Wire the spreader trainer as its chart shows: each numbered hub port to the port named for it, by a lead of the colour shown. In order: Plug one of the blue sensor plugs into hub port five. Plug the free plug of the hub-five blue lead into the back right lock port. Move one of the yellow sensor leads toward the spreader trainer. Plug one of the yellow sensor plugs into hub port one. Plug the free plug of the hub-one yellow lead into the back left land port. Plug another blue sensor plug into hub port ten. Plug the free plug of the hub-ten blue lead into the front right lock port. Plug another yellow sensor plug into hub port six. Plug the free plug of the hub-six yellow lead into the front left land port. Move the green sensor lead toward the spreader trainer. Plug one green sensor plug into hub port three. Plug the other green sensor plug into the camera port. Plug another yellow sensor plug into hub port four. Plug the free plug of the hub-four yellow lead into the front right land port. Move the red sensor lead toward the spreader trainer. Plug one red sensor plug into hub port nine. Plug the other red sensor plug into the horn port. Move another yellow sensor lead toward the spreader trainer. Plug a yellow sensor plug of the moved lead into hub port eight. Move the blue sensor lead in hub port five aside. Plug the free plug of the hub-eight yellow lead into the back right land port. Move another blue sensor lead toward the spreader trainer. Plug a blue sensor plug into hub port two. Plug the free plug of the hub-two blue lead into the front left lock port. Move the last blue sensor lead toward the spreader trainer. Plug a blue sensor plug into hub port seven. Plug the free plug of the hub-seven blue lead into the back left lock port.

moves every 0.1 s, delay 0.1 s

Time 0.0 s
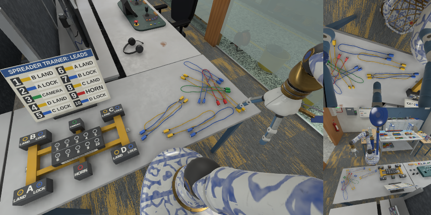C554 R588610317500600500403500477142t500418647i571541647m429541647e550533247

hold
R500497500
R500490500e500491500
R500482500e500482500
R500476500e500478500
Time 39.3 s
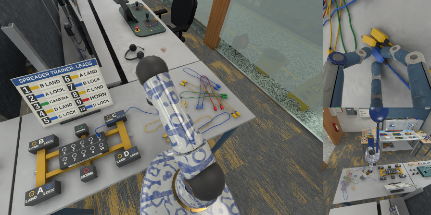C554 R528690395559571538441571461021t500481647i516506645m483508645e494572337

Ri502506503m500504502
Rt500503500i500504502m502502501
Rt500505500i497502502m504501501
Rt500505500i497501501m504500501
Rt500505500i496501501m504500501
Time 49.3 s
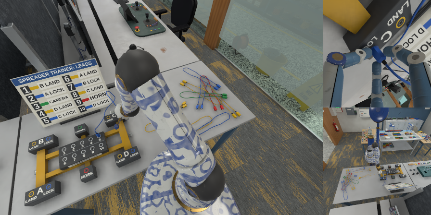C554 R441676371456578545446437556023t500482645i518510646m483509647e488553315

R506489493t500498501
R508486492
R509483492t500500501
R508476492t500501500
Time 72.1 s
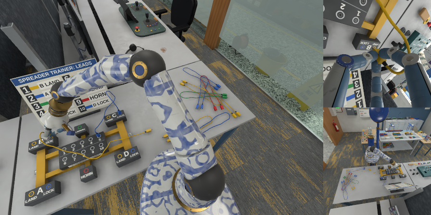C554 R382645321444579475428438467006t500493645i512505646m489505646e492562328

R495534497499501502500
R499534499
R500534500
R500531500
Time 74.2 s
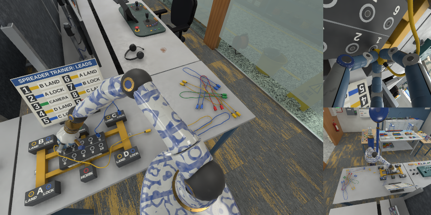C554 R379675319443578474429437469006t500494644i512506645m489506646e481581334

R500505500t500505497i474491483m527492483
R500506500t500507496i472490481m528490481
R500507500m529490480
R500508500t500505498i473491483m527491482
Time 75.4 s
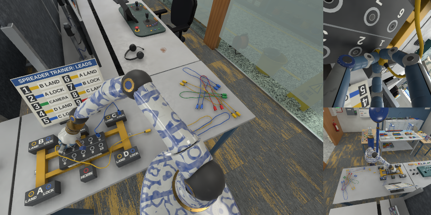C554 R379678319443578474429437468004t500496643i512506645m489506645e481583335

R499501500
R499499500500500499500
R499497500
hold
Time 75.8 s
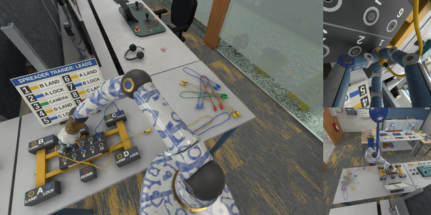C554 R379677319443578474428438468004t500496643i512505645m489505645e481582334

Ri476491485m523490485
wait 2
Rt500506496i487495493m513495493
Rt500501500i499500500m501500500
Rt500499500i501500500m499500500
Rt500499500i501501500m499501500
Rt500498499i501501499m499501499
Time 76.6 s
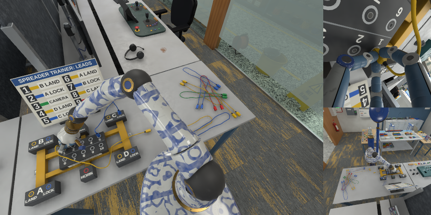C554 R379677319443578474428438468008t500493644i514505646m487504646e481582334

Rt500498499i501502499m498502499
Rt500490501i504505500m495504500
Rt500490502i505506501m496504501
Rt500492502i503504501m498503501
Ri500501501
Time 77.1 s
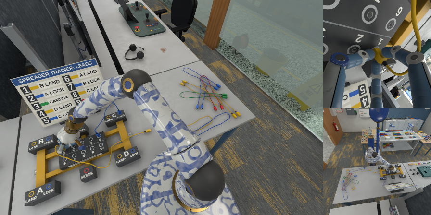C554 R379677319443578474428438468020t500484645i518509646m483508646e481582334

R503497501t500496502
R508491503t500496502m500501500
R512484505
R514481505
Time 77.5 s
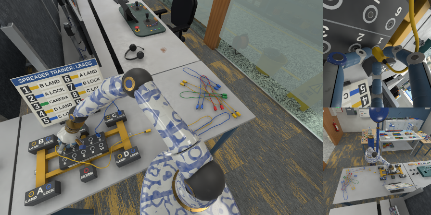C554 R380675320443578474428438468024t500480647i518510647m483509646e483580334

R514474506t500501500
R513462506
R516455507500500497500
R522454508501500491500
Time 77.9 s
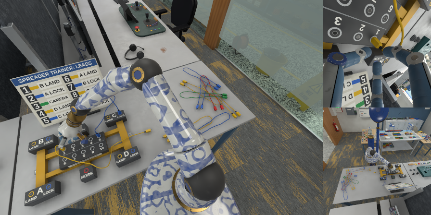C554 R386663322443578475428438469024t500480647i518510647m483510646e491571334

R526460509502501486500
R527468509502502483500t500499500
R527477509502502482500
R528483509502502481500
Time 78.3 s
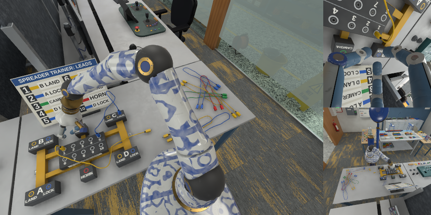C554 R397646326457588478418452469024t500481647i518510647m483510646e496557326

R529488509503502480500
R530492510504503480500
R531494510504503481500
R532496510504503481500
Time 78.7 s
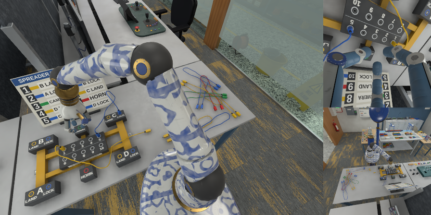C554 R410641330481597483407477471024t500480647i518510647m483510646e495552320

R532499511504503481500
R532501510504503480500
R533502510505503480500
R533502510505502481500
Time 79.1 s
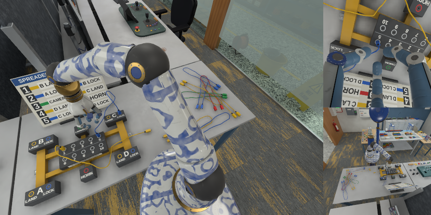C554 R425640335507599489403504475024t500480647i518510647m483510646e493551317

R533502510506502481500
R533502511506503481500
R533503510506503481500
R534505510506503481500e492507503
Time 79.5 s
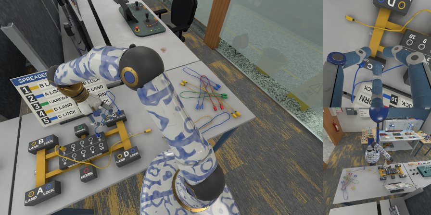C554 R440640339533594495407531480024t500480647i518510647m483510646e490552315

R534509511507502481500
R534514511507502481500
R534523510506502482500
R532534509506502485500
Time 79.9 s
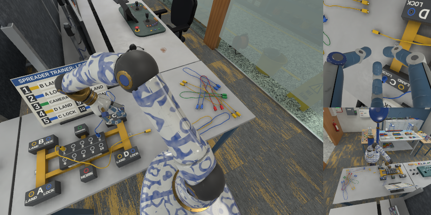C554 R455644344557582502418556488024t500480647i518510647m483510646e486555316

R526543507505501488500
R518549504503500493500
R511551502
R508550501501500500500
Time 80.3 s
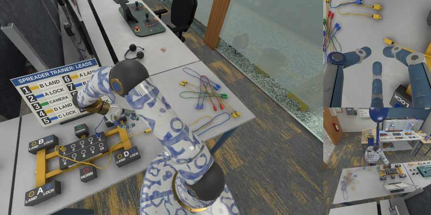C554 R467661347570571505429570493024t500480647i518510647m483510646e480564320

R506544500
R504534500
R503521500
R501508500
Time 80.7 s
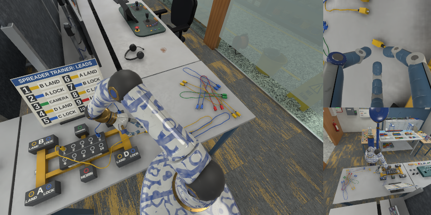C554 R470680347571570505430571494024t500480647i518510647m483510646e475575324

hold
hold
hold
R505501500499496502500
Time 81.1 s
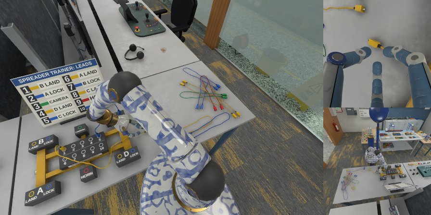C554 R470682347570571506429571494024t500480647i518510647m483510646e475576325

R510502500499492504500
R515502501499488506500
R516503501499485507500
R516503500499485506500
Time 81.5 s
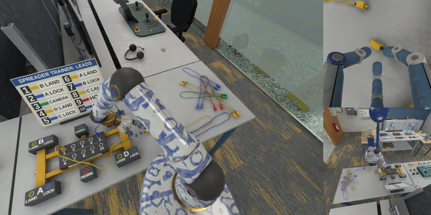C554 R474683348566575512427567485024t500480647i518510647m483510646e478571324

R515504501499486505500e512486499
R512508501499490504500
R509511501500495502500
R505512501
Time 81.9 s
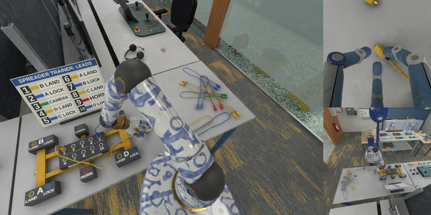C554 R479686349556580523426561470024t500480647i518510647m483510646e482565323

R502511501
R501507501
Rm499501501
Ri500503501
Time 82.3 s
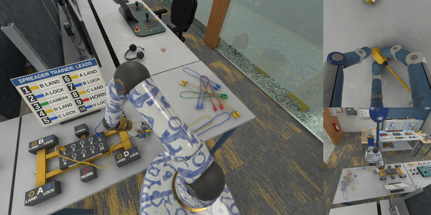C554 R481690349556580524427561469022t500480647i517507646m484508645e481568324

Ri500504501m499503502
Rt500503500i498502501m501502502
Rt500505500i496501501m503500501
Rt500505500i496500501m504500501
Rt500506500i496500501m504500501
Rt500505500i498501501m502501501
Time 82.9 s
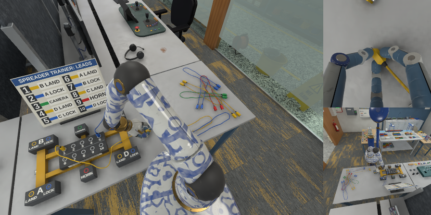C554 R481690349555580524427561469014t500485647i514505646m487506646e481568324

Rt500502499i499502500
Rt500504497i493499497m507498497
Rt500509495i487495493m512495493
R501500500t500511494i484493491m516493491
R500493500
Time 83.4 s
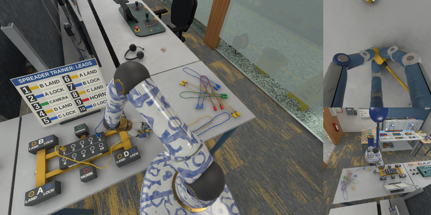C554 R481690349556580524427561469010t500488646i513505646m488505646e481568324

R500485500
R500480500t500506497i484494491m515494491
R501479500t500505498m516494491
R500480500
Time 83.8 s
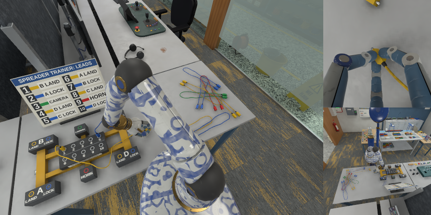C554 R481685349555580524427560469007t500491644i513504646m489505646e483564323

R500483500i483495491
R500489500
hold
hold
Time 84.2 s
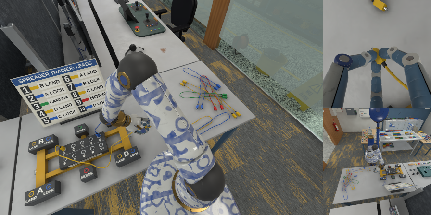C554 R481678349555580524427560469007t500491644i512505646m489505646e486559321

hold
R496494499498499502500t500504498m517495490
R491487498496499505500
R486479496493499509500
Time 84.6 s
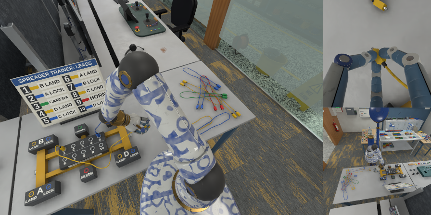C554 R480676349554581523426558467007t500491644i512505646m489505646e487558320

R481473495490498512500
R478467494489497514500
R476465494489497515500i482496491m517496491
R475464494488497515500
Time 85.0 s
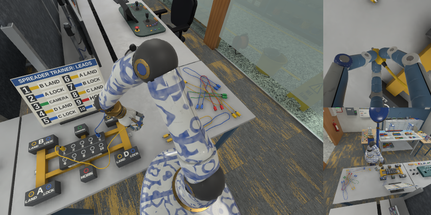C554 R471664346538592513418539458007t500491644i512505646m489505646e498549318

R475464494488496516500
R475465493489496516500t500503499
R475465493489497516500
R475465494488497516500
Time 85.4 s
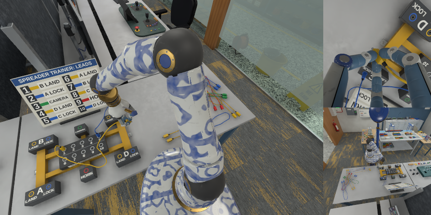C554 R459649343515599499415513449007t500491644i512505646m489505646e509542314

R476465494489497517500i482496490
R476465494489496517500
R475464493490496517500t500502499
R475465494490497517500m518496490
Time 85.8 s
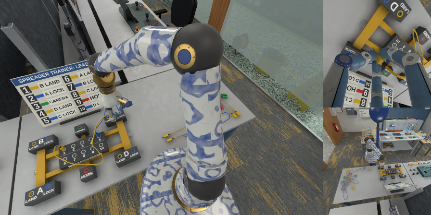C554 R448634339492598484418485445007t500491644i512505646m489505646e517539313

R476466494490497517500
R476466494490497518500
R476467494490497518500
R480472494492497515500t500501500i481496490
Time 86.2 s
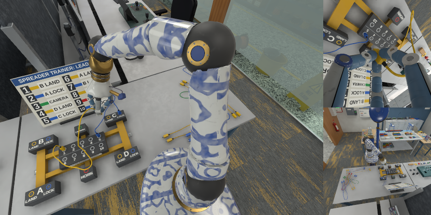C554 R437620336470591471428458445007t500491644i512505646m489505646e522539314

R484478496494498512500
R488484497495499509500e507506510
R491488498496499506500
R495493499498499504500
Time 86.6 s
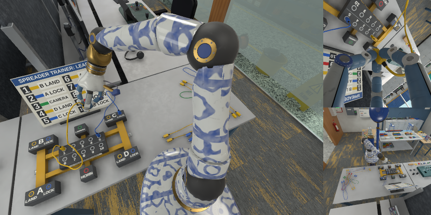C554 R430611334457582463437443447007t500491645i512505646m489505646e525541317

hold
Ri481497490
hold
B500501501
Rm519497489 B498506510
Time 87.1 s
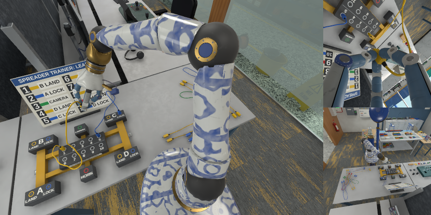C554 R429609334455581462439441447007t500491645i512505646m489505646e526541318

B495515525
B492524540
B490529548
B490529548
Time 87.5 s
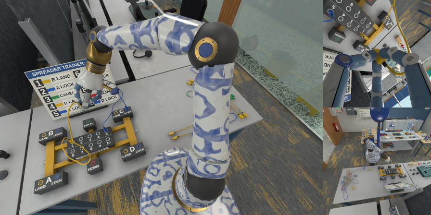C554 R429609334455581462439441447007t500491645i512505646m489506646e526541318

B492524540
B495515525
hold
hold
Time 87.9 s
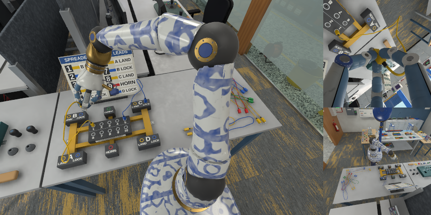C554 R429610334456581462438442447007t500491645i512505646m489506646e527541319

hold
hold
R500500499
hold
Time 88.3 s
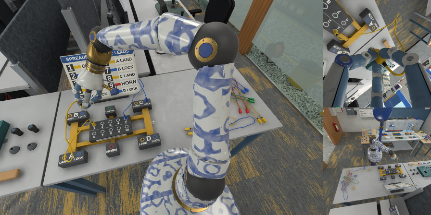C554 R429609334455581462439441447007t500491645i512505646m489506646e526541319

hold
hold
R489496505500503501500
R477491511499507503500
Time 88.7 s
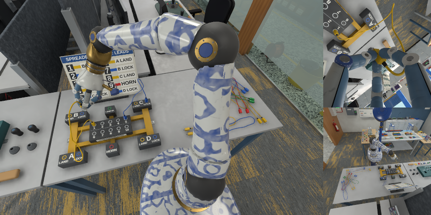C554 R429610334455581462439441447007t500491645i512505646m489506646e526541318

R466488516499511504500
R460486519498513505500
R456484520498513506500
R455484521498514506500
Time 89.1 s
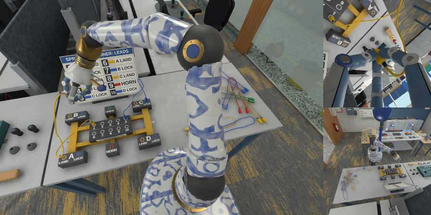C554 R416605341446578467435437457007t500491645i512505646m489506646e519545322

R454485520497515507500
R453488519497515507500
R451492519498515507500
R450497517498515508500
